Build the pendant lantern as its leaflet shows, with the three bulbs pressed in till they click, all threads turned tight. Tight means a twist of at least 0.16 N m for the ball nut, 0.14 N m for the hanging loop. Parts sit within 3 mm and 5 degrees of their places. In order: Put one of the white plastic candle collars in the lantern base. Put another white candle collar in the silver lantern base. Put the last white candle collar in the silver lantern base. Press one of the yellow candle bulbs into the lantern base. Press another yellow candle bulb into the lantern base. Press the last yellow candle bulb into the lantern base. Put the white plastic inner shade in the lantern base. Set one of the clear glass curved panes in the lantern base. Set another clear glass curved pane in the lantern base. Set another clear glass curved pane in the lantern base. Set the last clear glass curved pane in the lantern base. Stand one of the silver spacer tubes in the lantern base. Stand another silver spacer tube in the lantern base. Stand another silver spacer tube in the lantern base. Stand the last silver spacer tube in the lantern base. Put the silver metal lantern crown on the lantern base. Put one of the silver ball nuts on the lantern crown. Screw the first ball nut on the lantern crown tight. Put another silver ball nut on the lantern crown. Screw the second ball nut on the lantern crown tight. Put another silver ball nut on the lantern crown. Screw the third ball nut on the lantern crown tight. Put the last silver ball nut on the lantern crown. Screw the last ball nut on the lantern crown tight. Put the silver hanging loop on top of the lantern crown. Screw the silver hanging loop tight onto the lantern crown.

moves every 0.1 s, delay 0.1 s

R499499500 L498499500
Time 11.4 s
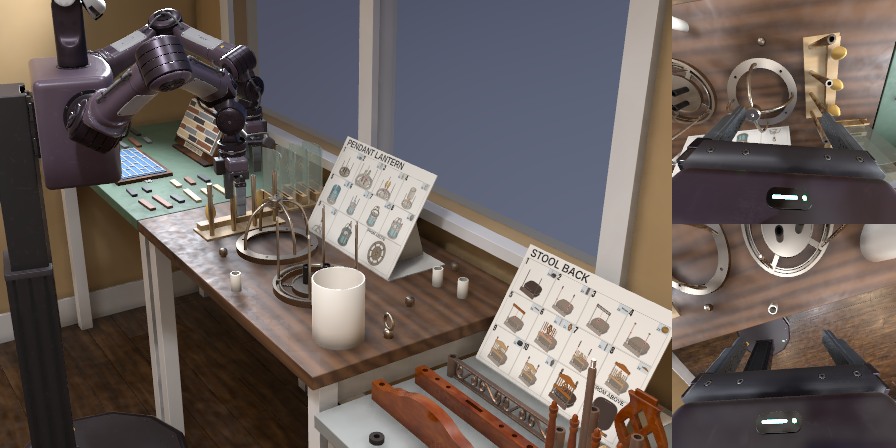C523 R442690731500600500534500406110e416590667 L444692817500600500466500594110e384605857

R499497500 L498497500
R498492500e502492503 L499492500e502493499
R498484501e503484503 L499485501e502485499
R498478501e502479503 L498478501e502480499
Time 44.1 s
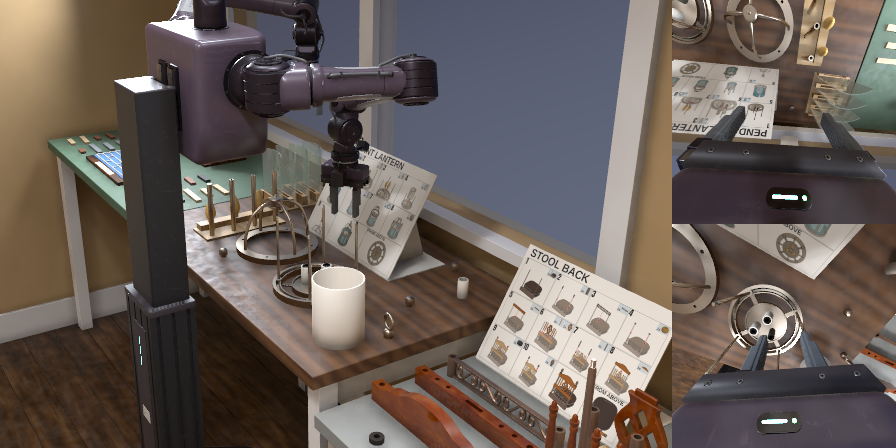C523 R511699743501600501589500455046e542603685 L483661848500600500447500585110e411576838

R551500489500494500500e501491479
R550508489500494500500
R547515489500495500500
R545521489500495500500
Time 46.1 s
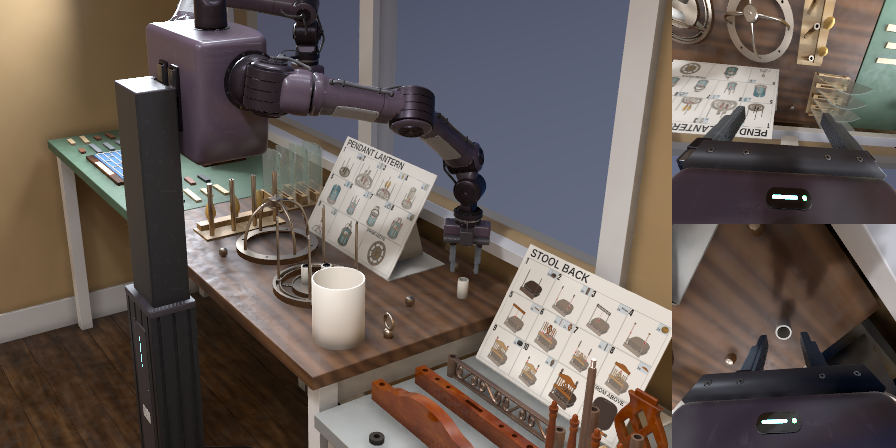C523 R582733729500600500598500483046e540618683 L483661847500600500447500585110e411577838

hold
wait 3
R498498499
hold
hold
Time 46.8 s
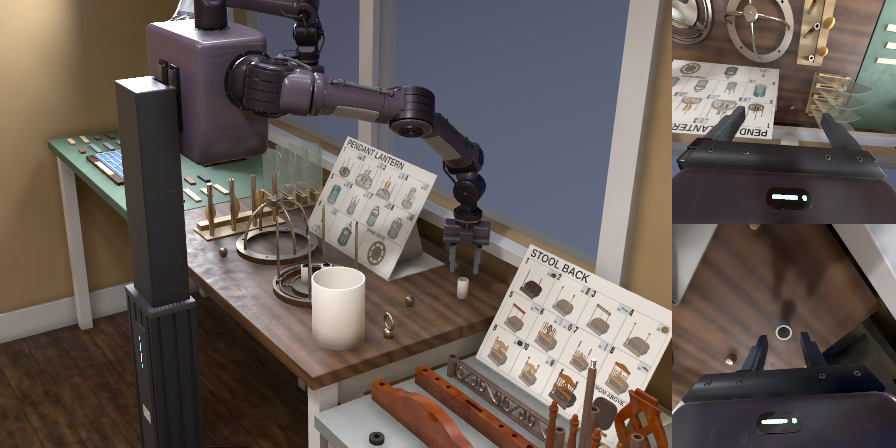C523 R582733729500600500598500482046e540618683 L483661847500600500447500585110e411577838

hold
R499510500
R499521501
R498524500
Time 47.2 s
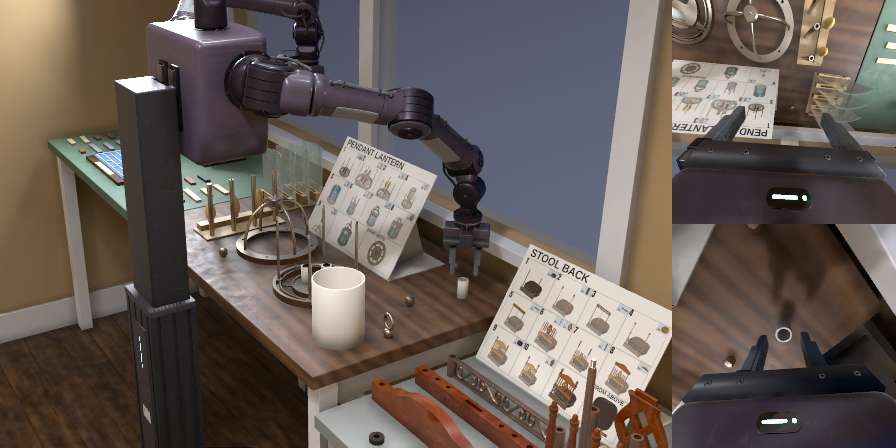C523 R582737729500600500598500482046e539622686 L483661847500600500447500585110e411577838

R499520499
R499511499500500499500
hold
hold
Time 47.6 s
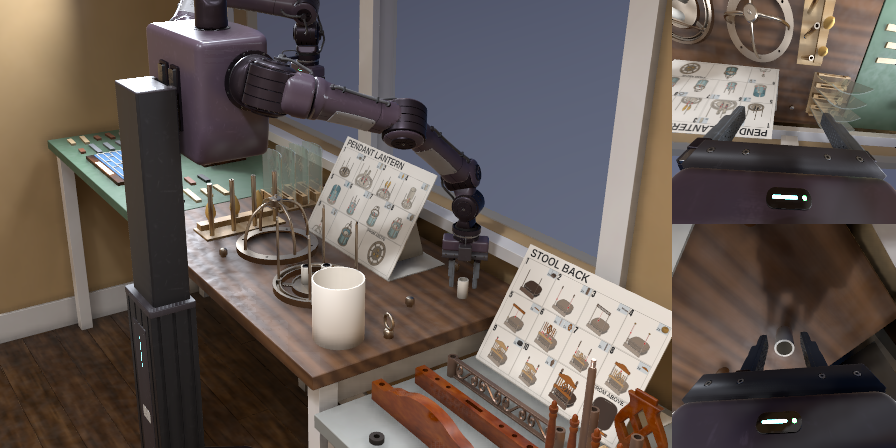C523 R582743730500600500598500482046e537627689 L483661848500600500447500585110e411577838

R499499498500500500460
R499499498500500500460
R498499498500500500460
R499499498500500500460
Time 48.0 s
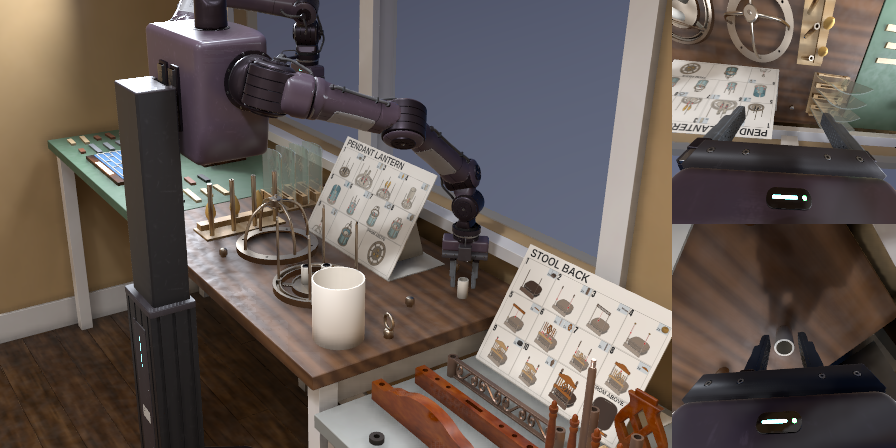C523 R582743729500600500598500482026e537627689 L483661848500600500447500585110e411577838

hold
hold
hold
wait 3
R491487496500499500500
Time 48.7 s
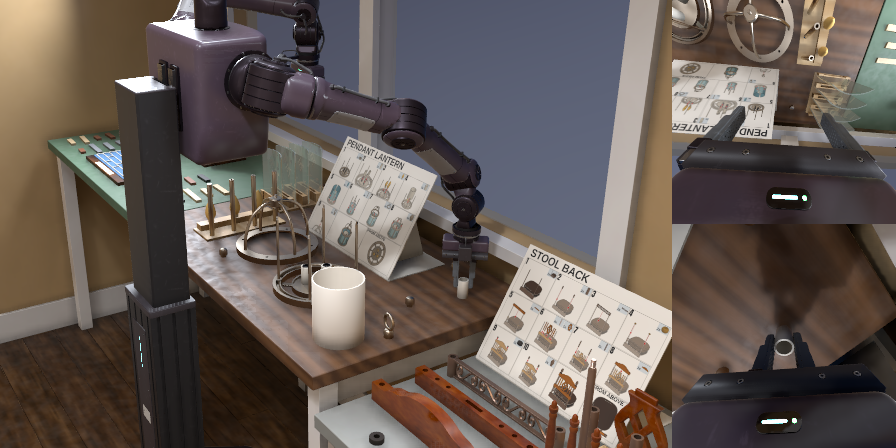C523 R582743729500600500598500483026e537627689 L483661848500600500447500585110e411577838

R482475492500498500500
R470472488500497500500
R459476485500496500500e508476467
R455480487500495500500
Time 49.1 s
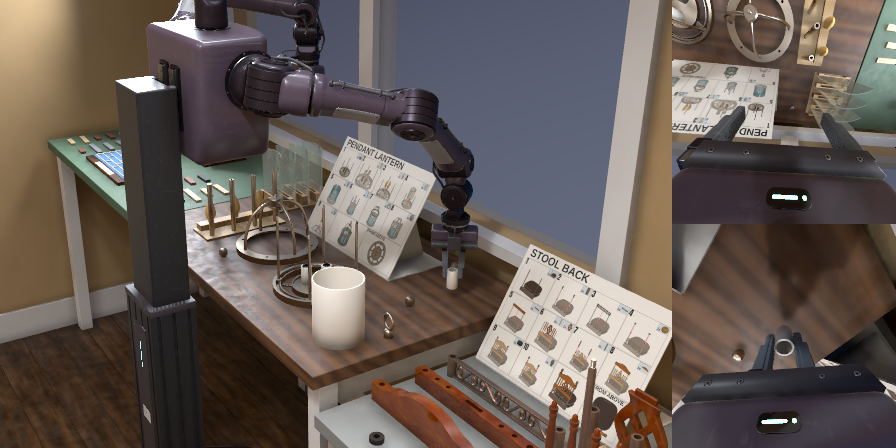C523 R572734726501600500599499486026e541618678 L483661848500600500447500585110e410577838

R453484488500495501500
R452486491500495501500
R452487493500495501500
R451486496500494501500e500492492
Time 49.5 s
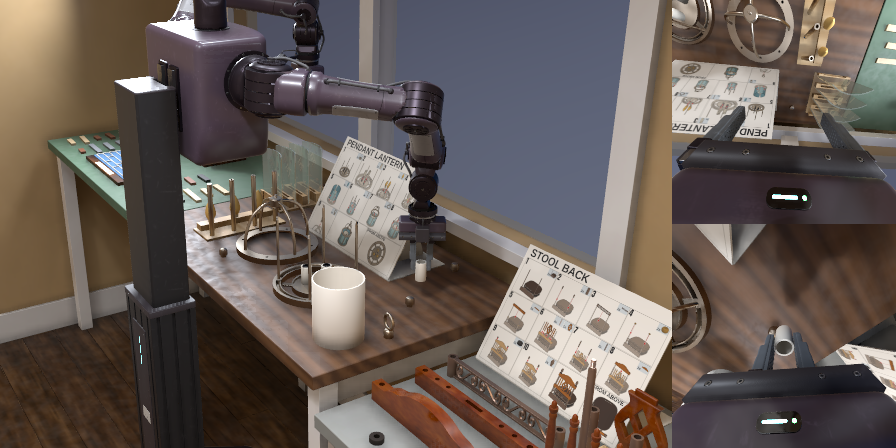C523 R549726721501600500600499495026e542611662 L483661847500600500447500585110e411577838

R451486498500494500500e500494498
R450487501500495500500e500498504
R450489504500495501500e501499511
R451493507500494501500
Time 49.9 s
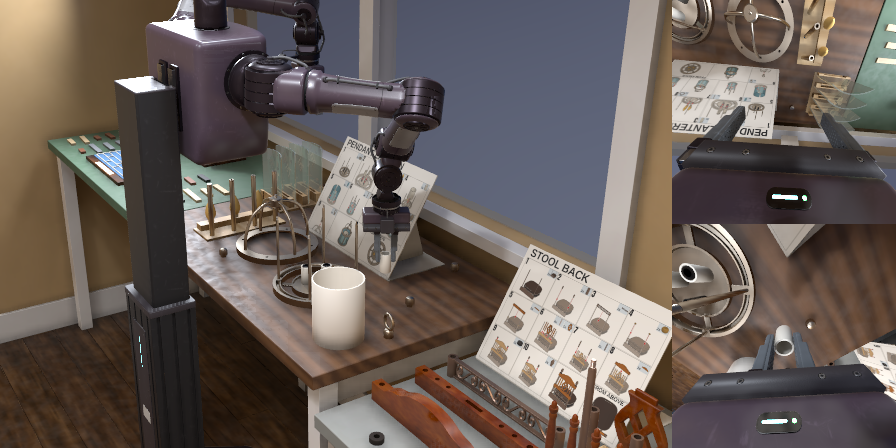C523 R527720722500600500600500503026e542609663 L483661847500600500447500585110e411577838

R451495510500494500500
R451498513500495500500
R452501515500495500500
R455506516500495500500
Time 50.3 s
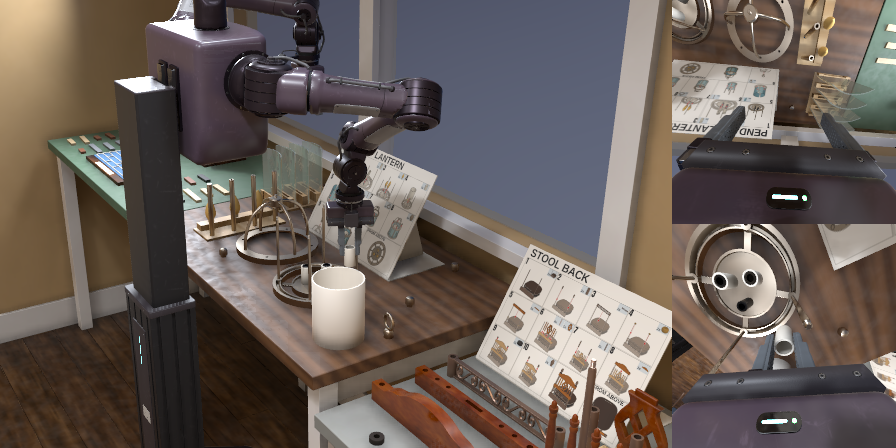C523 R508719727500600500599500511026e542612671 L483661847500600500447500585110e411577838

R459511516500495500500e492516542
R469512513
R480511509500498501500
R490507503
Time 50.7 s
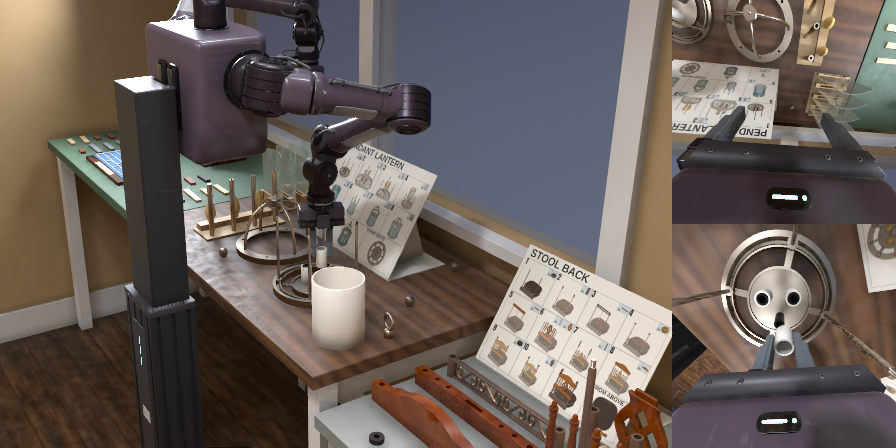C523 R492724734501600499599500516026e539619688 L483661848500600500447500585110e411576838

R497502499
R500500498
hold
hold
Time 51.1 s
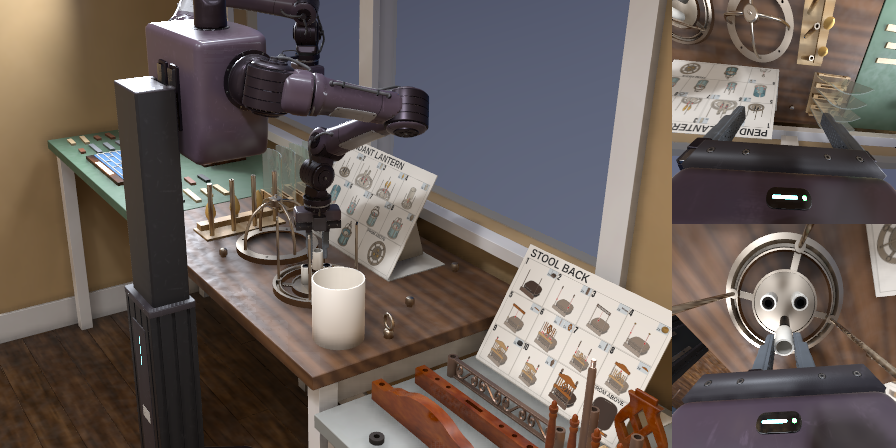C523 R491725735500600500598500517026e538621690 L483661847500600500447500585110e411576838

hold
hold
hold
R501500498
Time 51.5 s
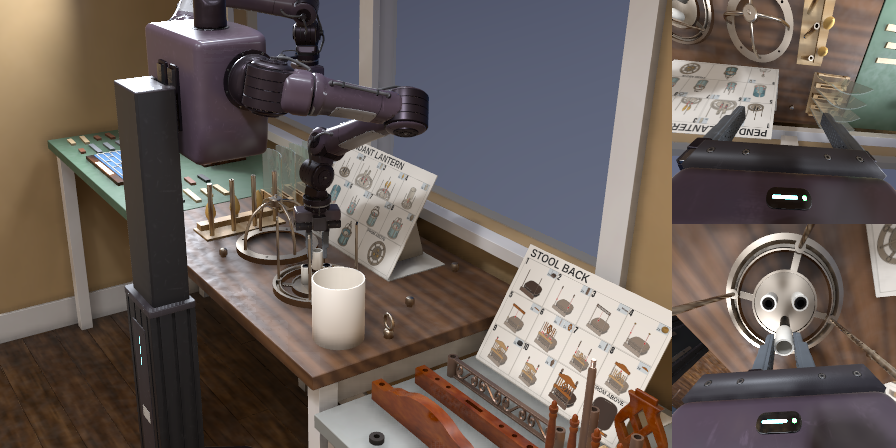C523 R491725735500600499598500517026e538621690 L483661848500600500447500585110e411576838

hold
R500500499
hold
hold
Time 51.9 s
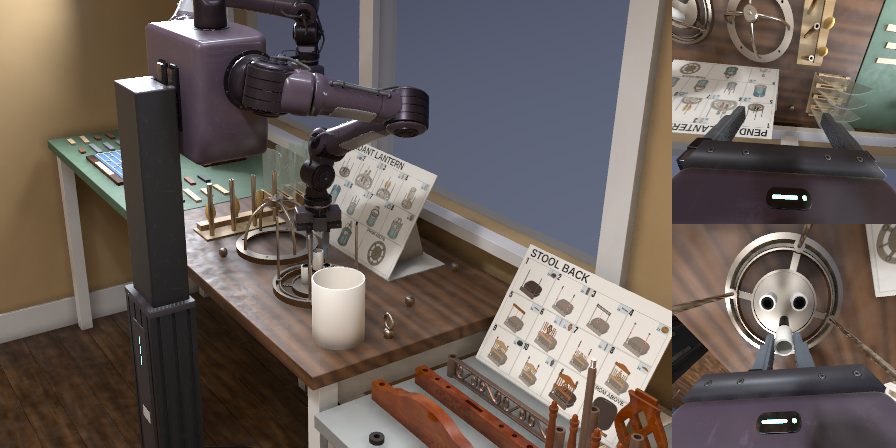C523 R491726735500600500598500517026e538621690 L483661848500600500447500585110e411576838

R500506499501500499500
R500513499
R500517498
R500518499
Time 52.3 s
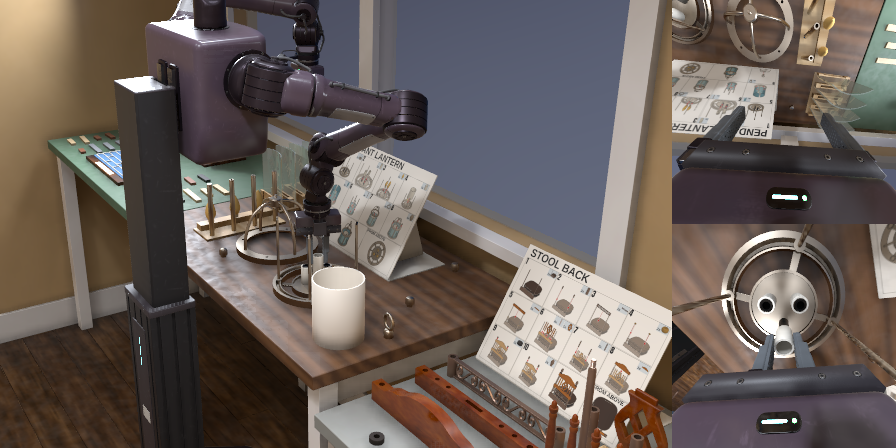C523 R491731735501600500598499517026e538624691 L483661848500600500447500585110e411576838

R499521499
R499523499
R500518498e496508504
R500511498
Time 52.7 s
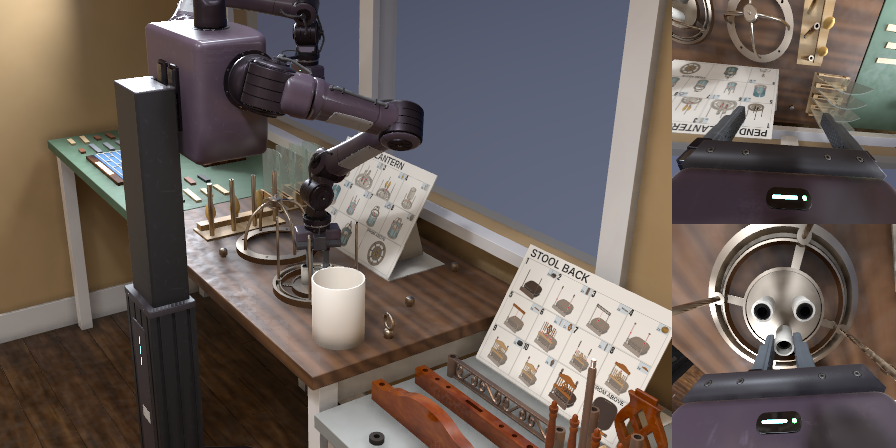C523 R491740735501600500598499517026e536629692 L483661848500600500447500585110e411577838

R500505499
hold
hold
R500500499500500500512
hold
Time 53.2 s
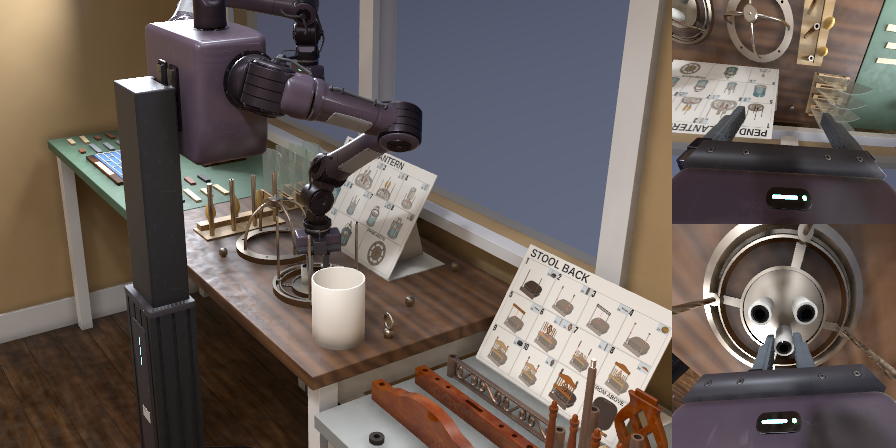C523 R491741735501600500598499517026e535629692 L483661848500600500447500585110e411577838

hold
hold
hold
R499500498
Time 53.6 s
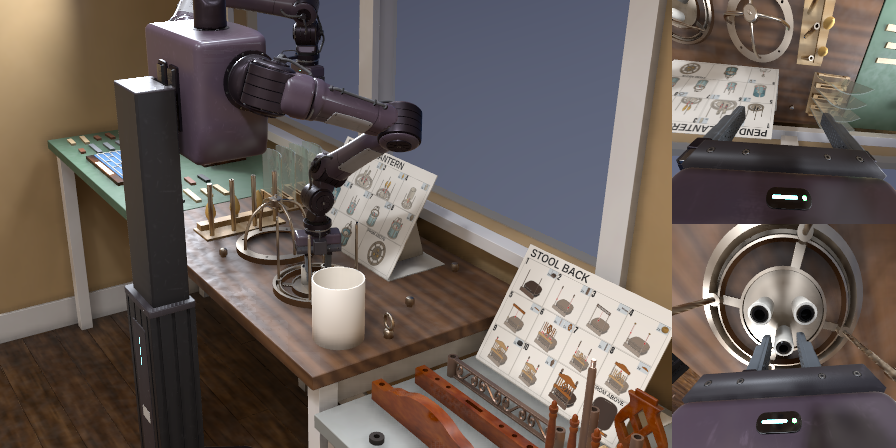C523 R491741735501600500598499517038e535629692 L483661848500600500447500585110e411577838

R499491498 L494504500500501500460
R500475498 L485514503500504500460
R503461496 L476524505500506500460
R508454490e512469485 L469530507500507500500
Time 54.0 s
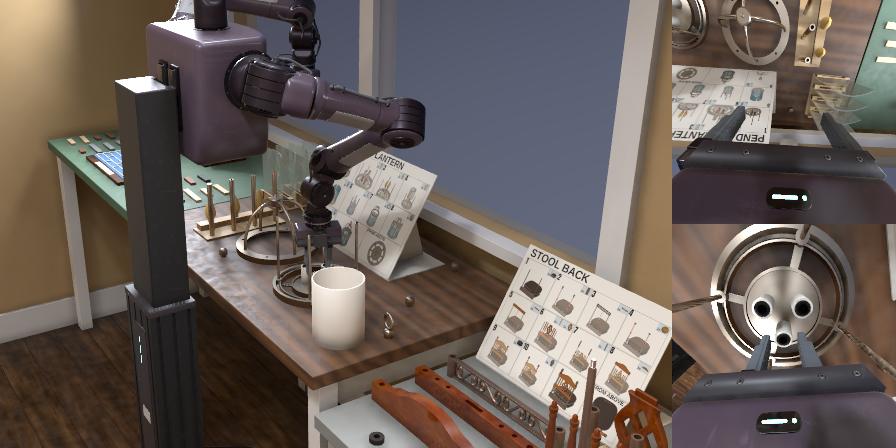C523 R492734734500600500598500517038e537627691 L479666849500600500450500587110e408578838

R516454483e513465475 L467533509500508499500
R524459477e511467463 L466534509500508500460e475523503
R531465473e508469454 L467534507501508500470e476528502
R535468472e503471449 L468533507501508500500e477528500
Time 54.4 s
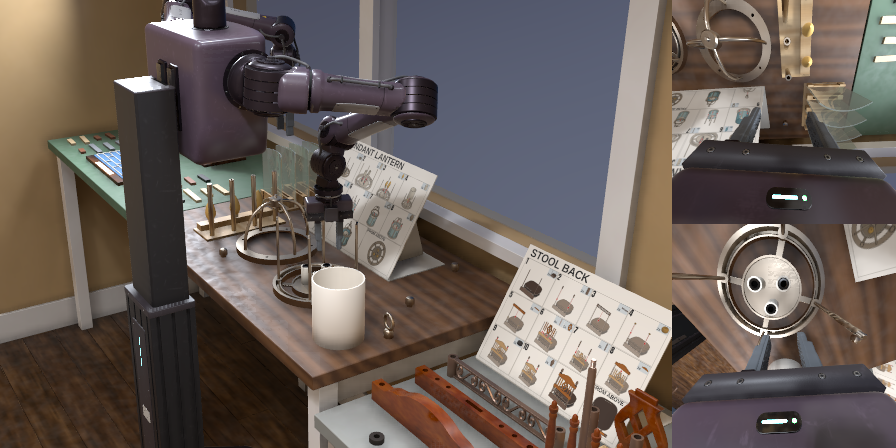C523 R500715727501600500598499517038e542613679 L464681854500600499461501592059e397587840

R537469473e498474448 L468533508500508500500e478526498
R537470476e493477451 L467534509500508500500e479524497
R537469478e490480456 L470536509501507500500e484518496
R539469481e488483461 L475539507501506500500e492513499
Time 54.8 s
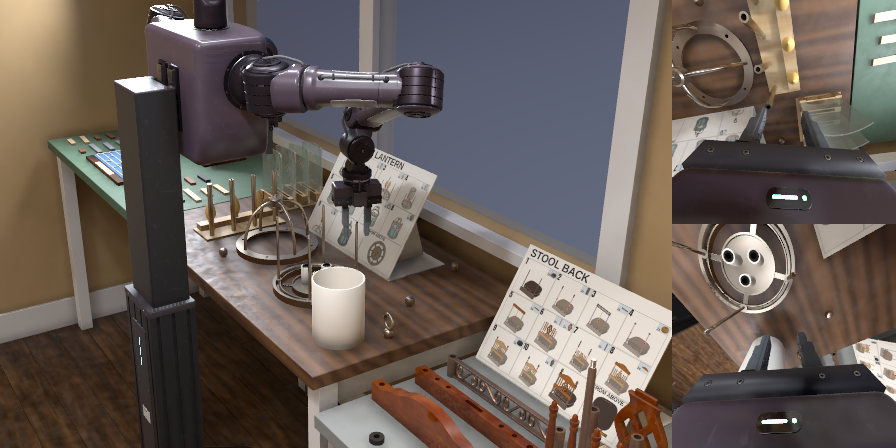C523 R516701716500600501598500517038e541601656 L450697858500600499473500596050e385599839

R540469483e488486467 L483542504500504500500e502512501
R542469485e488488474 L490544502500502500500e510511502
R543470488e491490483 L495539500e513510503
R543470490e494490491 L499528499501501499500
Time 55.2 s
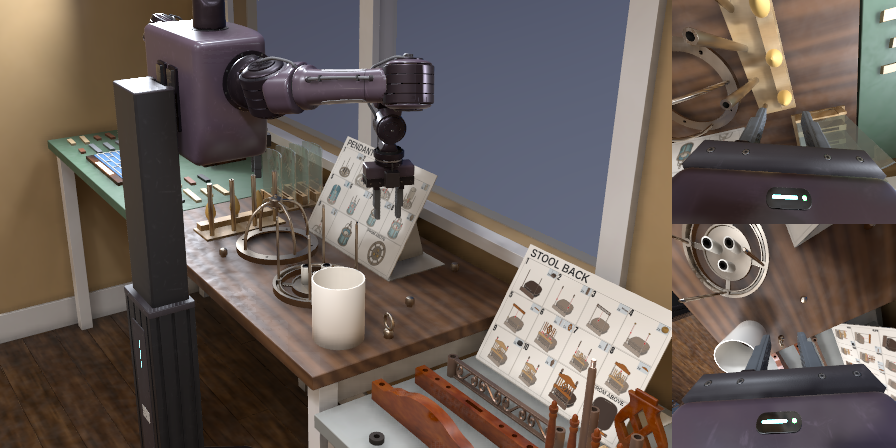C523 R537685709500600500598500517038e534594638 L443718860499600500478500598050e386606839

R542469493e496482497 L500516498
R542469495e498479504 L499506499
R543469498e500477510
R544470500e503481516 L499499499
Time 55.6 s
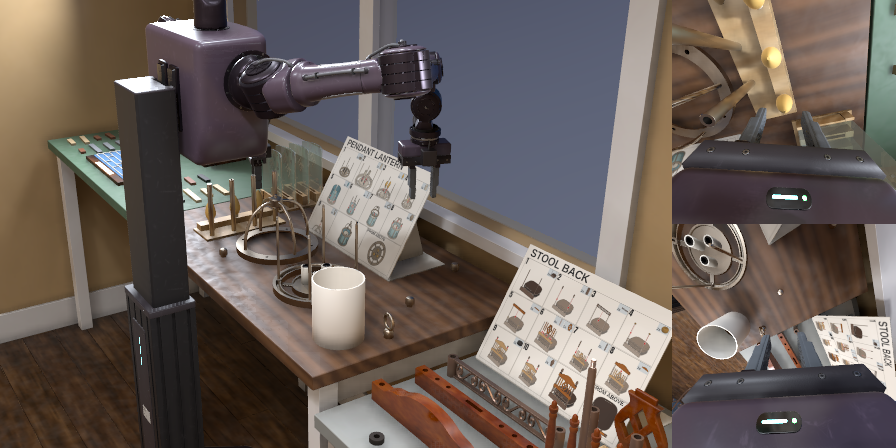C523 R554673707500600501598500517038e532588638 L443723860500600500479500598050e387607840

R540473502e504484519
R533478503e503483520
R522484502e501484517
R509492500
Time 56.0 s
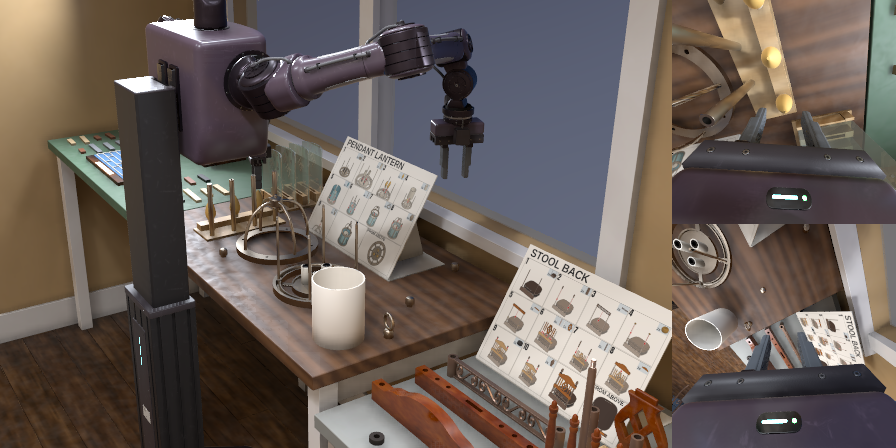C523 R571662708500600500599500517038e533580644 L444723860500600500479500598050e387607840

hold
hold
hold
hold
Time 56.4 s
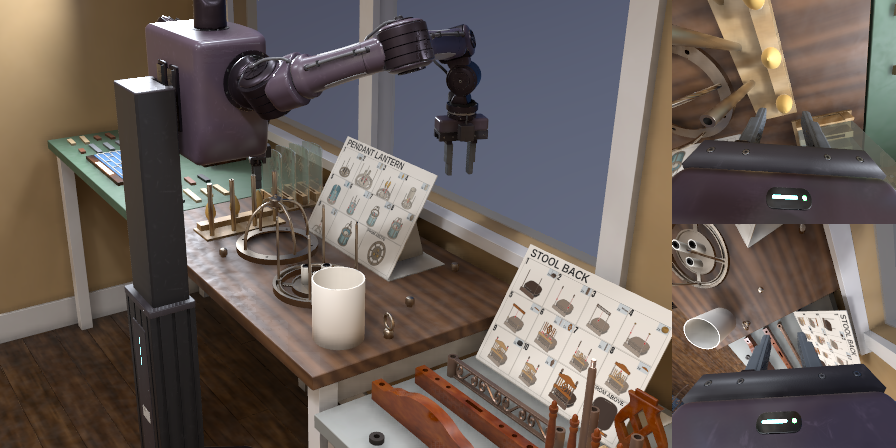C523 R572661708500600500598500517038e533578646 L443723860500600500479500598050e387607840

hold
R500501499 L500500500
hold
hold
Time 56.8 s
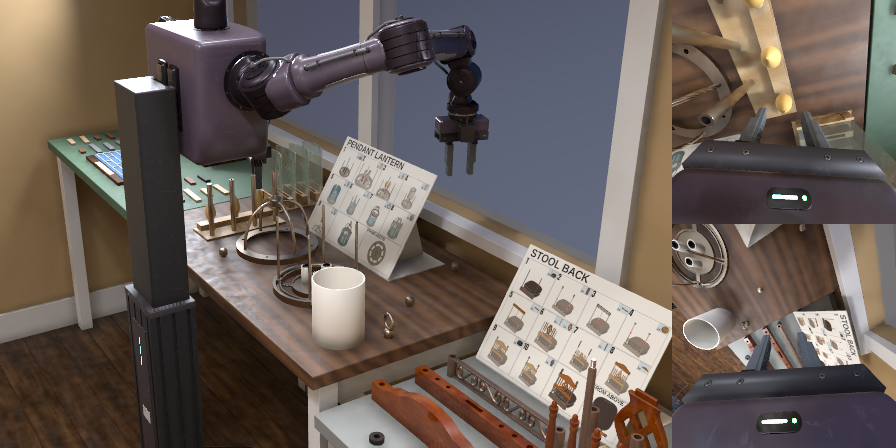C523 R572662708500600500598500517038e533578646 L444723860500600500479500598050e388607840

hold
L499499499
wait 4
L500509499
L501519499499500500500
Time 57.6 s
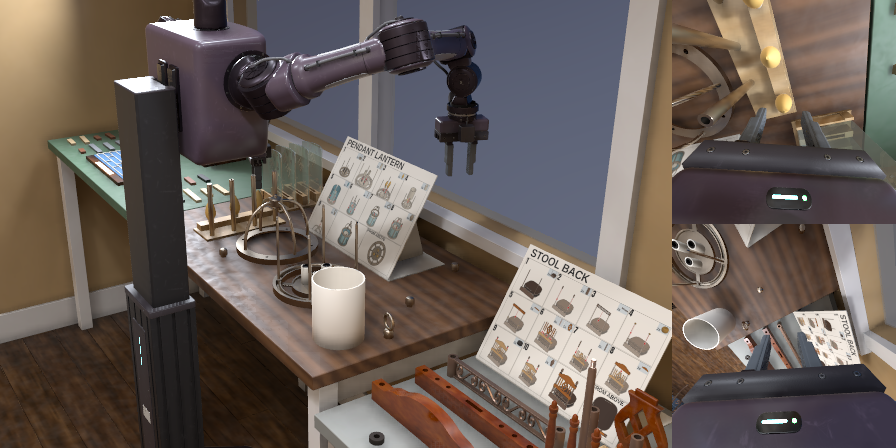C523 R572662708501600500598499517038e533578646 L444724861500600500479500598050e389608840

L501523499
L501523499
L500521499
L499517499
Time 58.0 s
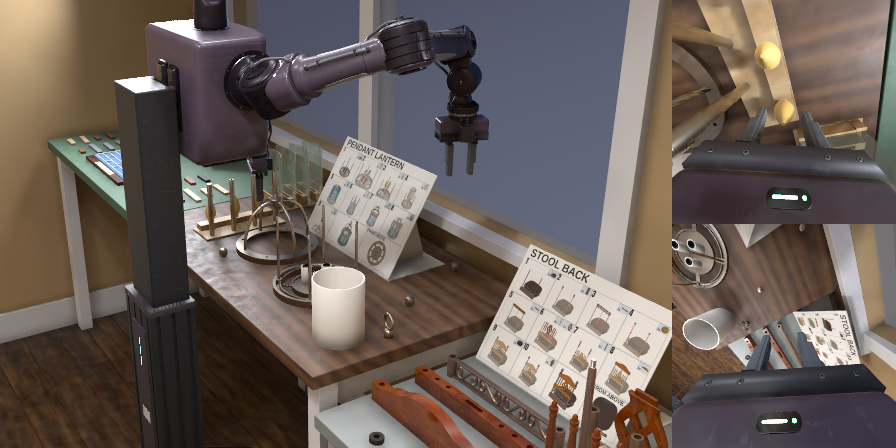C523 R572662708500600500598500517038e533578646 L444734860500600499479501598050e394611841

L499509499
hold
hold
L500499499501500500460
L500499499501500500460
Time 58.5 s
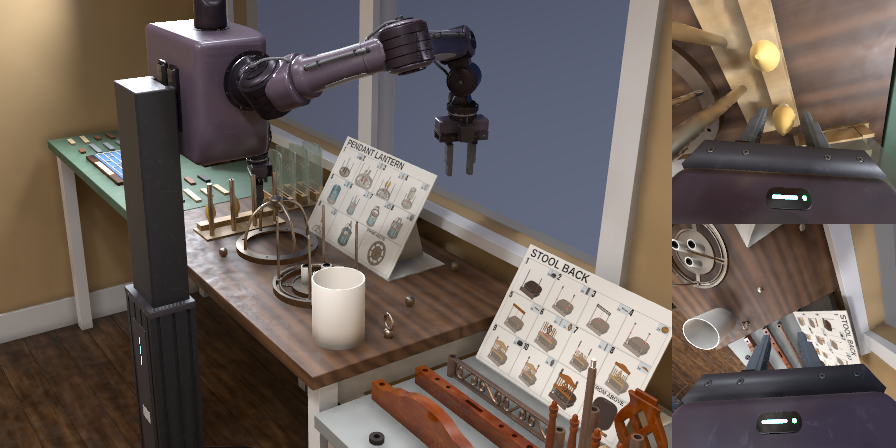C523 R572662708501600500598499517038e533578646 L444738861500600499479501598050e396613841

L499499498500500500460
L499499499500500500460
L499499499500500500469
hold
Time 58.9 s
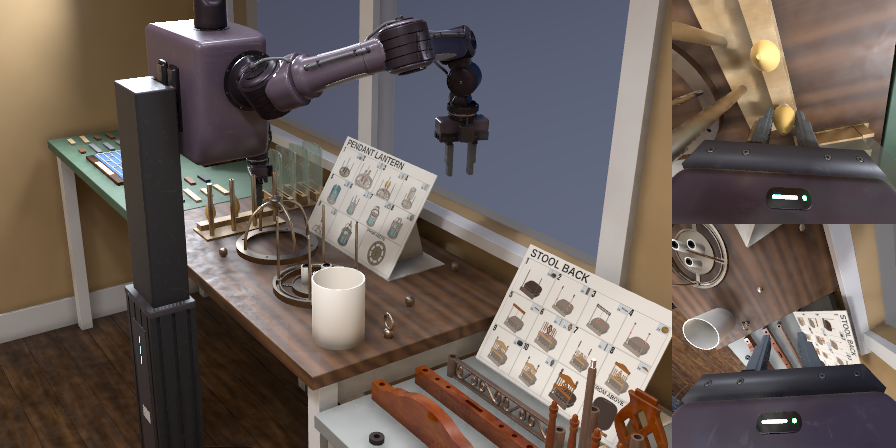C523 R572662708500600500599500517038e533578646 L444738860500600500479500598030e396613841

hold
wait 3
L500482499
L500464497
L499452493
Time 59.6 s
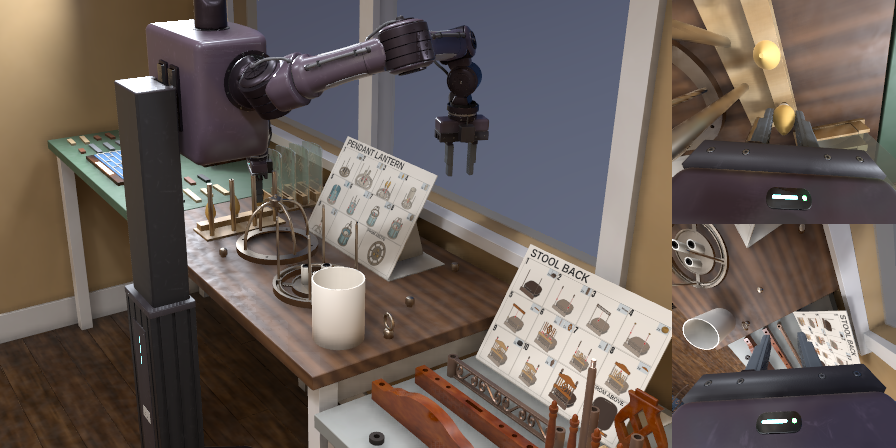C523 R572662708500600500598500517038e533578646 L444732860500600500479500598030e394612841

L500448489500501501500
L501446485
L501447482499502500500
L502451478
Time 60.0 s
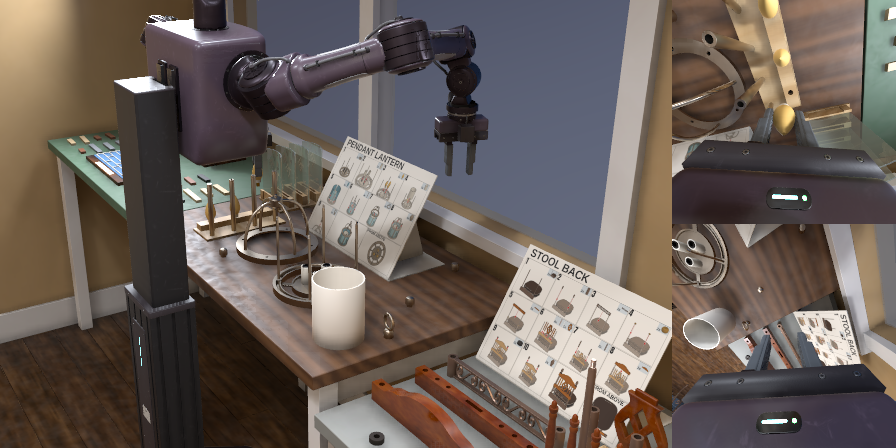C523 R572662708500600500599500517038e533578646 L445710855500600500480500598030e382606838

L503457472500502501500
L506472461500504501500
L509487450499504501500
L511496445499505501500e515496507
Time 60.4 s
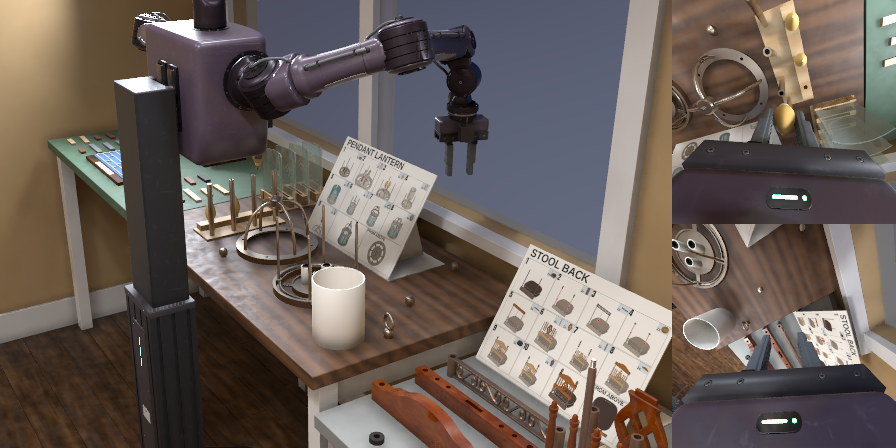C523 R572662708500600500598500517038e533578646 L447694838500600500485500599030e377604836

Re501498503 L513499445500505500500e523494509
R499500499 L515501445500505500500
L516501447500505500500
L517501447499505500500
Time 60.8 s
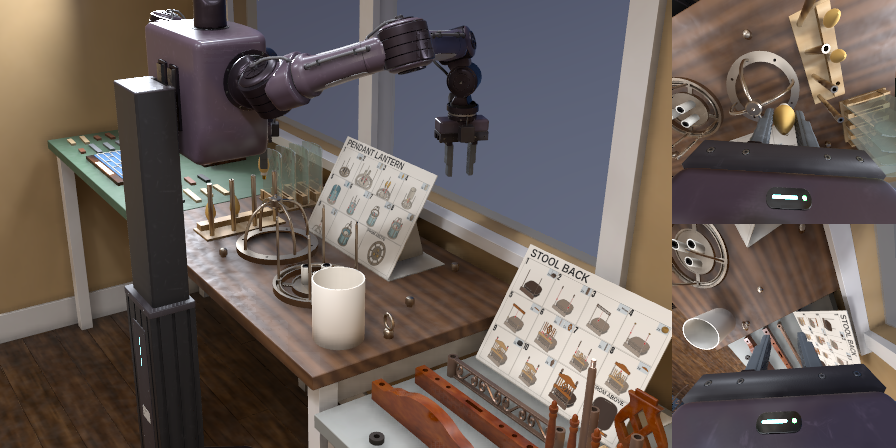C523 R572662708500600500599500517038e533577646 L454694814499600500493500600030e390603841

L519501448499505500500e556497508
L521502448499505500500e565496503
L524502449500505499500
L525501451500505499500e569496490
